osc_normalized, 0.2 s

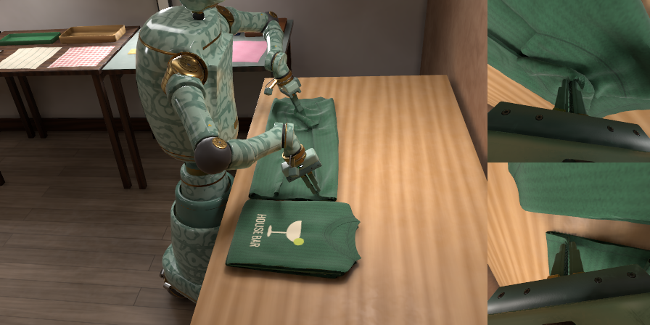R 443 -275 41, 42 1 -91, -88 -25 -41, 5. L 356 221 54, 38 -1 -93, -46 87 -20, 4. Base. Camera 523 -1519 993, -19 81 -56, 98 17 -10

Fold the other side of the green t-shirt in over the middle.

[-0.060, -0.001, -0.002, -0.024, 0.029, 0.058, 0.88, 0.000, 0.000, 0.000, 0.000, 0.000, 0.000, 0.88, 0.000, 0.000, 0.000]
